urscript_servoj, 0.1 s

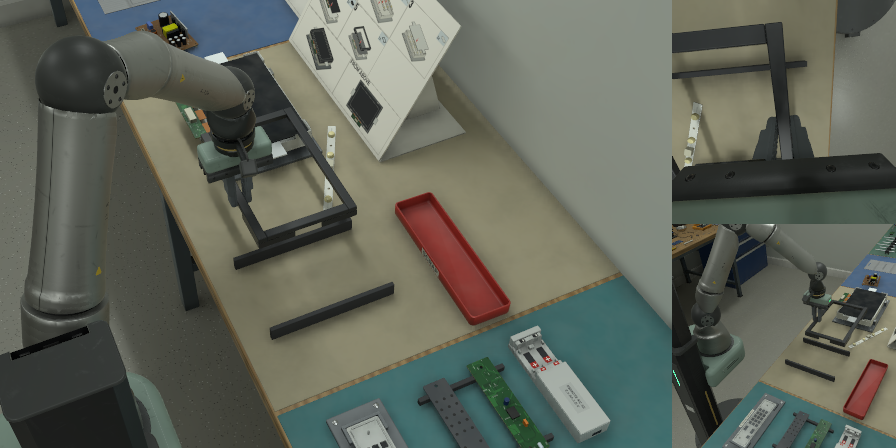R joints 42 22 -9 113 5 45 -53, 343 -345 105, 0 0 -100, 0 100 0, 14. Torso joints 426. Base. Camera -701 -29 1220, 61 -29 -74, -43 -90 0
servoj([0.7257, 0.3849, -0.1493, 1.9697, 0.0831, 0.7911, -0.9216])
rq_move(222)
set_torso([0.426])
set_base([0.000, 0.000, 0.0000])

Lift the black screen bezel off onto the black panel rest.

servoj([0.7853, 0.3039, -0.1702, 2.0989, 0.0748, 0.7444, -1.0013])
rq_move(255)
